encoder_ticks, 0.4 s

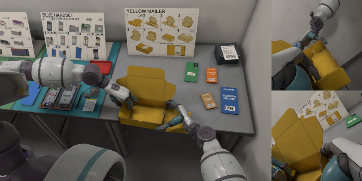R joints 17 56 -23 103 133 -30 -13, 564 -225 39, -6 94 -33, 100 7 0, 119, tips 20 -20 148, 30 132 150, 6 131 153. L joints 89 42 -95 110 86 -35 -27, 565 -34 48, 2 -13 -99, -6 99 -13, 25, tips 21 -36 152, 30 -79 153, 6 -82 153. Torso joints 496. Base. Camera 22 -358 986, 55 25 -79, 29 -95 -10
2243,2683,1789,3224,3556,1709,1899,119,20,-20,148,30,132,150,6,131,153,3065,2524,966,3295,3032,1645,1743,25,21,-36,152,30,-79,153,6,-82,153,496,0,0,2048

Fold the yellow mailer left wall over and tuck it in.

2245,2685,1785,3227,3554,1710,1902,119,20,-21,147,30,131,151,6,131,153,3065,2519,959,3290,3020,1638,1754,0,23,-56,146,29,-68,150,6,-77,152,495,0,0,2048
